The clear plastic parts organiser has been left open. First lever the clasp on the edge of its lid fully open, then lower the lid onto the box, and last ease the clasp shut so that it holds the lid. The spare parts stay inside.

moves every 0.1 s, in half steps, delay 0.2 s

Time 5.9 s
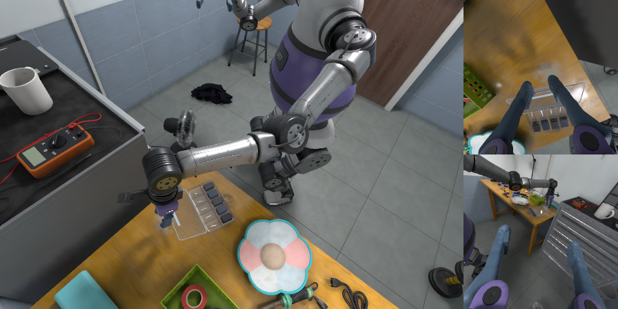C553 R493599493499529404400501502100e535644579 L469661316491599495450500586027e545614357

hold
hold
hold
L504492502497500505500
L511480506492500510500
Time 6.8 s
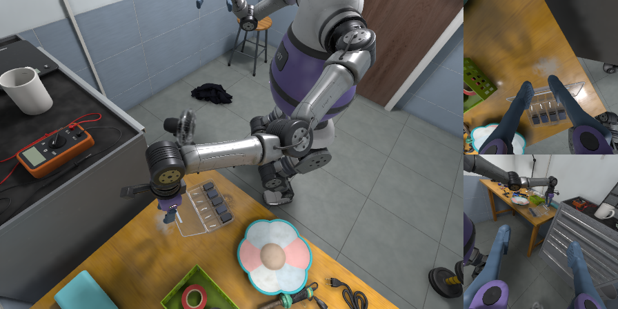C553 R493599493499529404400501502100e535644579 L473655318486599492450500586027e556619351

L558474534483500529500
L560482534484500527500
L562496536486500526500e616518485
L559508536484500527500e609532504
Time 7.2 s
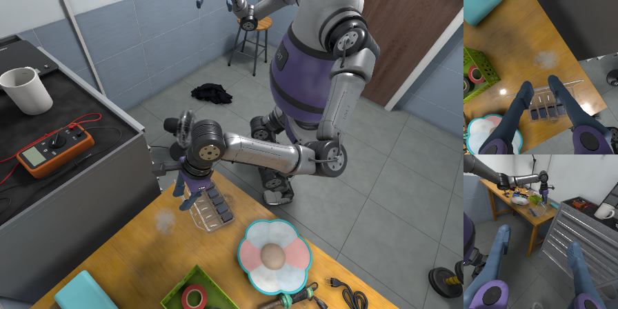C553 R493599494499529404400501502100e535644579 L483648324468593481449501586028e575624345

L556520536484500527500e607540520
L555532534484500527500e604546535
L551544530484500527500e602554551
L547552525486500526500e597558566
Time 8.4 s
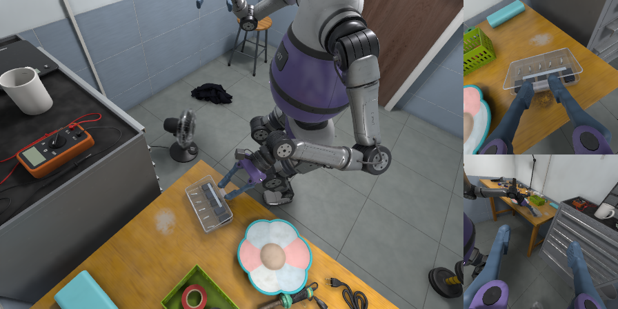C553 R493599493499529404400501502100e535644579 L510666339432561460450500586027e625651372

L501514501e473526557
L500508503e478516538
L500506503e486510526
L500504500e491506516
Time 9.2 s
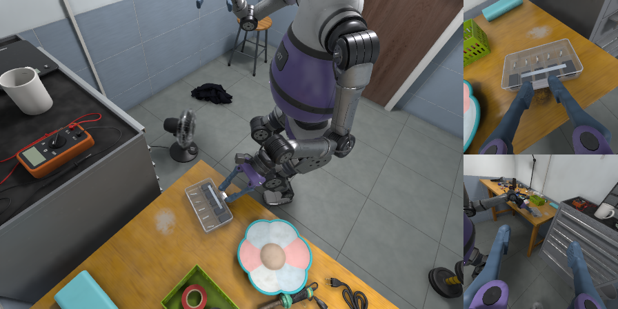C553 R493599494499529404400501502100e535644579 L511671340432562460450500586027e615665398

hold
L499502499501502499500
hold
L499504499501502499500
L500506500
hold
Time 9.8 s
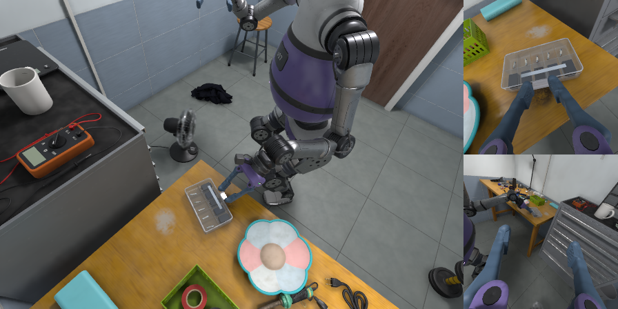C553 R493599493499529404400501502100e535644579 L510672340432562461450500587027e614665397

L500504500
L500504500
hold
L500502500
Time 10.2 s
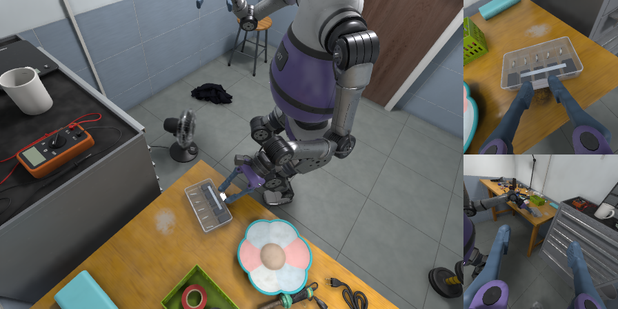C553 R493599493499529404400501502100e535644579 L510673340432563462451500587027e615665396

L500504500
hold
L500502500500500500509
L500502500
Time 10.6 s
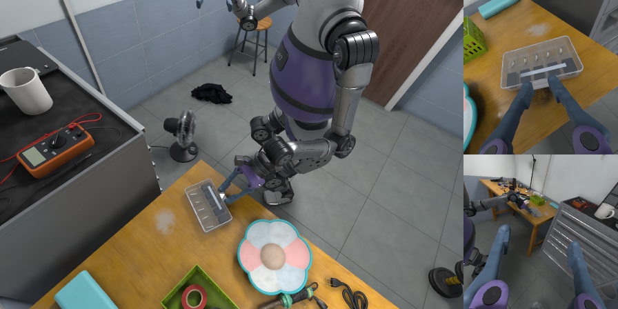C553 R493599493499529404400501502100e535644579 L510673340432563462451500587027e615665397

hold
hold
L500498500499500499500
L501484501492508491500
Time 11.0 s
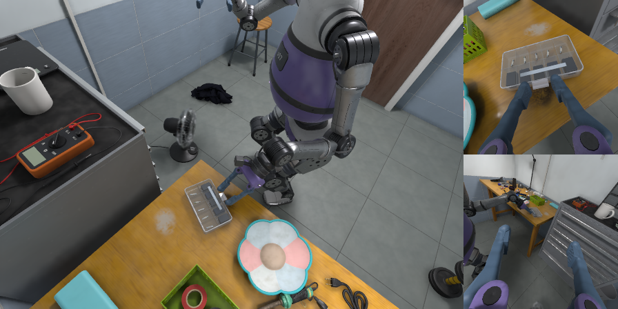C553 R493599493499529404400501502100e535644579 L510674340432563462451500587036e615665397

L500470503484520482492
L499468501471538467500
L499472499459556454486
L499480499455570447500
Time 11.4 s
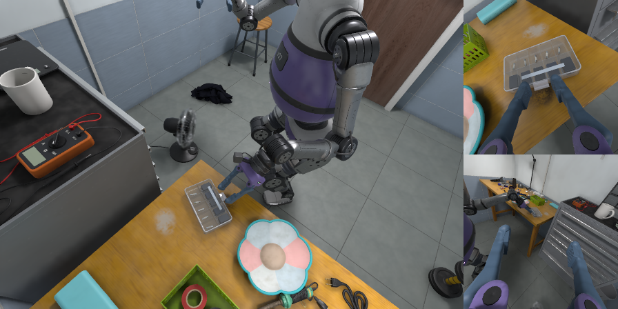C553 R493599494499529404400501502100e535644579 L510670340434565463458508590034e615664392

L496490498455576441500e491418371
L492500497459580443500e479414387
L490504495465580449500
L495508494473572457500
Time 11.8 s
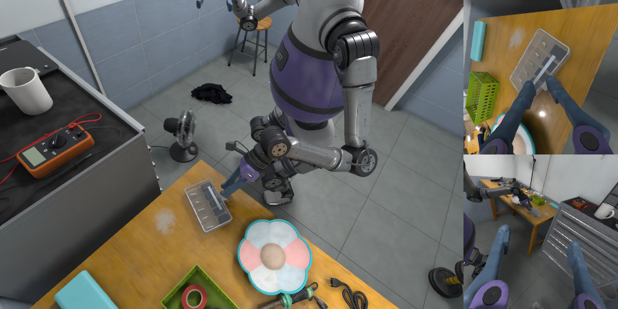C553 R493599494499529404400501502100e535644579 L510666340447579470524548584020e614644358

L496512496478560466500
L496514498487540477500
L499516499495520488500
L500516500
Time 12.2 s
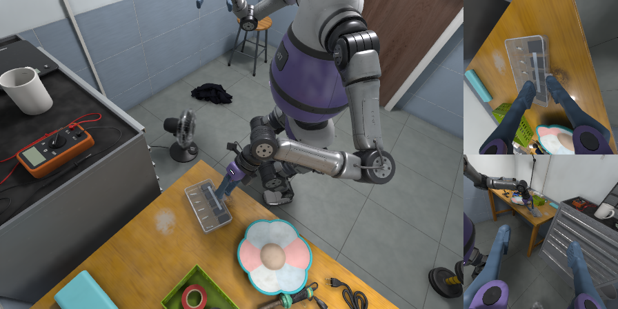C553 R493599493499529404400501502100e535644579 L508668339458588476571548552020e610632347

L501518501
L499516501
L500514500500500500500
L500514500
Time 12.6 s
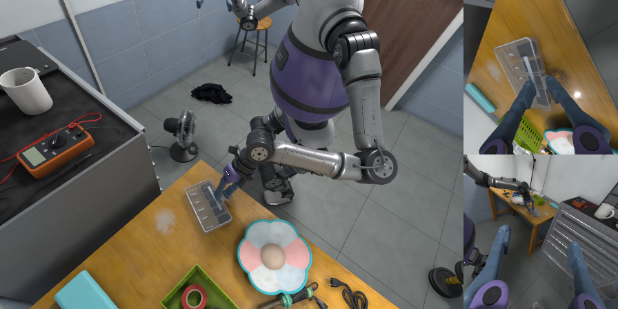C553 R493599493499529404400501502100e535644579 L508671339461589478578545544020e609630346

L500514500
L500512500
L500514500498500504500
L499516499495500510500
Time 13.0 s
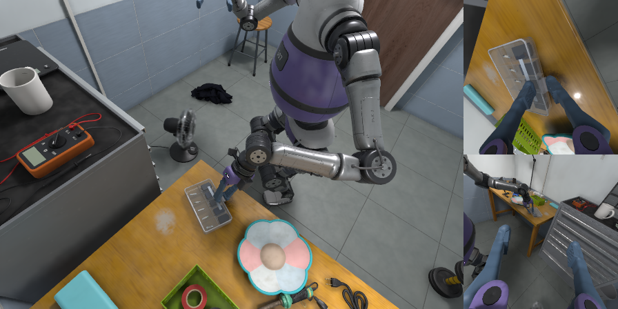C553 R493599494499529404400501502100e535644579 L508674339461589478578545544020e610631346

L499516499492500512496e522520518
L499516499492500512500
L497514497494500511490
L499514499
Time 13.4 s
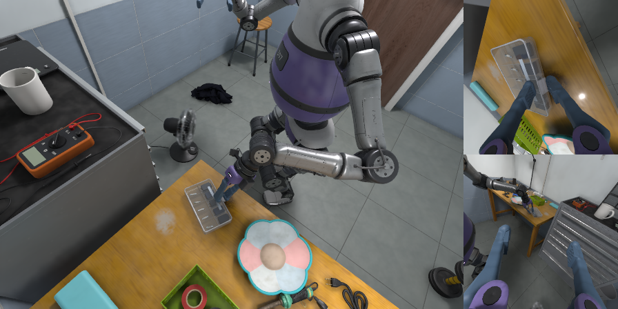C553 R493599494499528404400501502100e535644579 L508674339454585474574553542020e613633348

L500516500501500501500
hold
hold
L503512500502500496510
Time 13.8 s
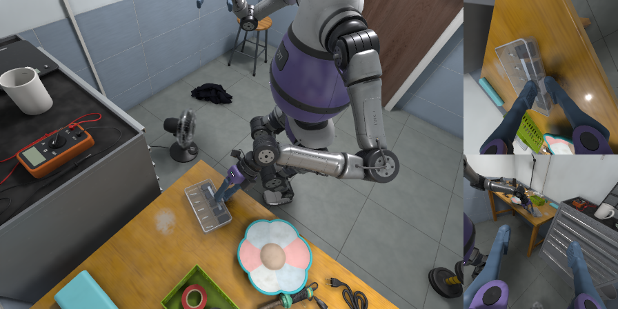C553 R493599494499528404400501502100e535644579 L508674339448580471570560539015e616635350

L504508502502500496509
L505500503
L507490505503498497516
L511472506
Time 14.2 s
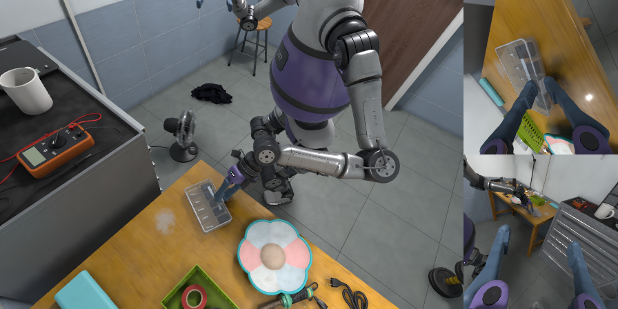C553 R493599494499529404400501502100e535644579 L508674339448580471570559539014e616635350

L516452509500500500533
L525436513
L526426514500500500528
L522426513
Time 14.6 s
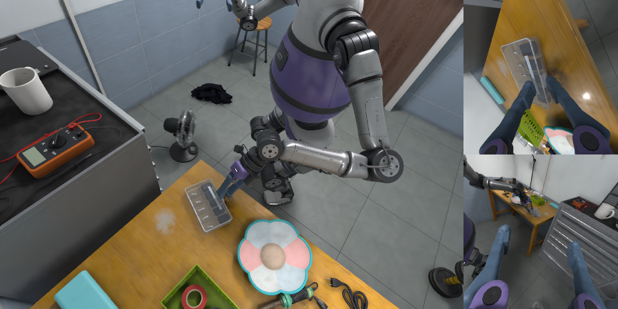C553 R493599494499529404400501502100e535644579 L511667341449581471571558540043e619631349

L516432509
L510450505
L505470503
L501486501
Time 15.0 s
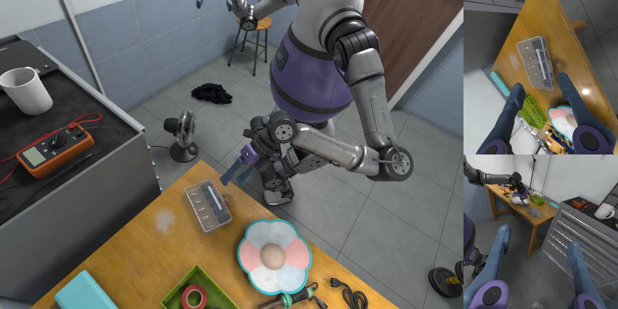C553 R493599494499529404400501502100e535644579 L515652343449581471570559540060e620628347

hold
hold
hold
hold
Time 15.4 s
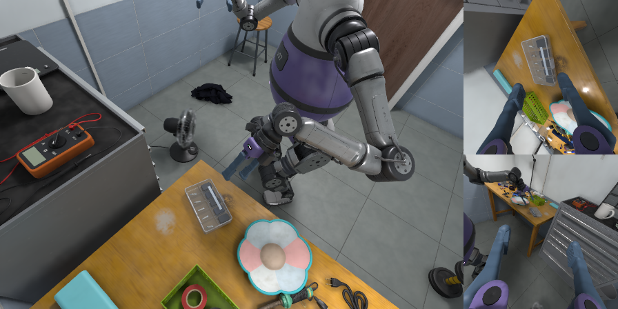C553 R493599493499529404400501502100e535644579 L516648343449581471571558540060e620627346

hold
hold
hold
hold
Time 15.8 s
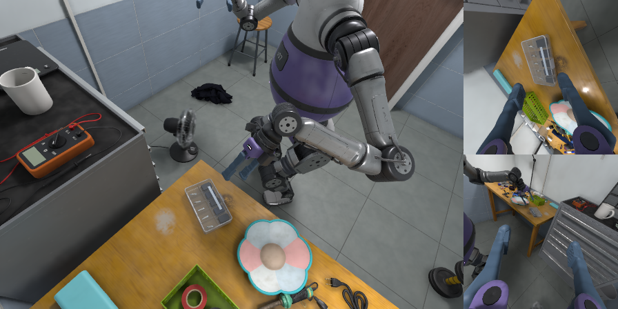C553 R493599493499529404400501502100e535644579 L516648343449581471571558540060e620627346

hold
hold
hold
hold
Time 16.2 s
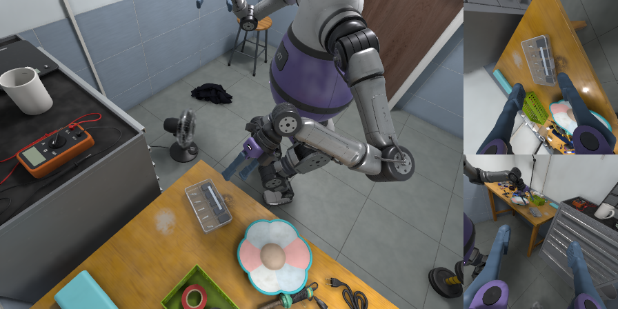C553 R493599493499529404400501502100e535644579 L516648343449581471570558540060e620627346

done
